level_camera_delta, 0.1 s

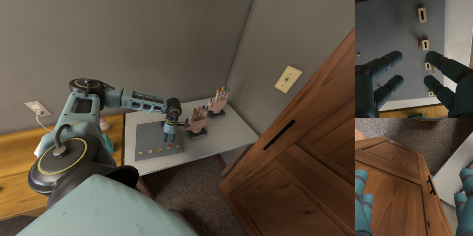R 364 46 67, 0 100 0, -78 0 63, 112, tips 19 -66 131, 19 66 131, -19 66 131, -19 -66 131. L -51 554 391, -16 99 0, 2 0 -100, 28, tips 19 22 131, 19 -22 131, -19 -22 131, -19 22 131. Base. Head 39 46. Camera 651, 0 71 70, 100 0 0

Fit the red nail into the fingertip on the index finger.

R500500500500500500500 L487530492500503499499t500500500i500500500m500501500r500500500 B500500500 E499500
